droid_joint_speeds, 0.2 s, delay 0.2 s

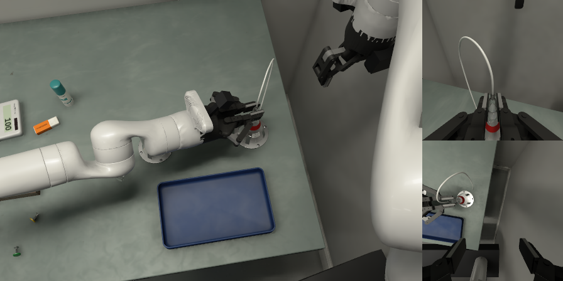R joints 33 22 67 84 -21 87 -147, 470 -414 283, 0 0 -100, 0 -100 0, 85. L joints 2 77 -69 88 -58 1 133, 523 -261 129, 9 -94 -32, -100 -9 0, 13. Camera 196 -62 886, 36 -12 -93, -34 -94 -1

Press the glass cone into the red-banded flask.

[0.00, 0.00, 0.00, 0.00, 0.00, 0.00, 0.00, 0.00, -0.01, 0.00, -0.02, -0.01, 0.03, 0.06, 0.00, 0.91]
